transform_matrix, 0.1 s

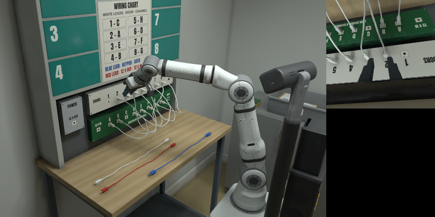R 640 164 271, 68 -11 -72, 16 99 0, 28. Base. Camera -236 1134 774, 52 -75 -41, -81 -58 2
matrix: -0.712 0.160 0.684 0.640 0.117 0.987 -0.110 0.164 -0.692 0.002 -0.722 0.271; gripper: 0.028
base: 0.000 0.000 0.000

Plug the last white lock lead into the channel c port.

matrix: -0.678 0.321 0.661 0.587 0.229 0.947 -0.225 0.146 -0.698 -0.001 -0.716 0.267
